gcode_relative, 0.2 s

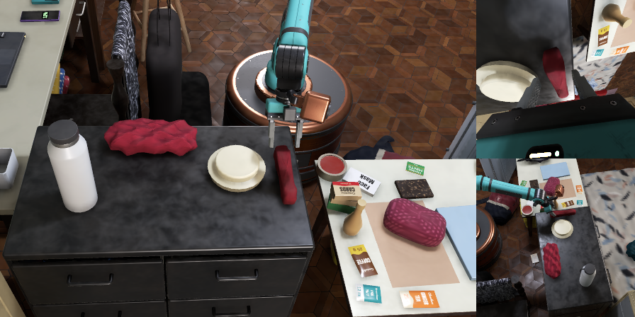R 740 433 66, 30 29 -91, -70 71 0, 62. Camera 1592 893 1030, -55 -39 -74, -65 76 8

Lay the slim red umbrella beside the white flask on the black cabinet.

G91 G1 X6.3 Y6.6 Z-22.4
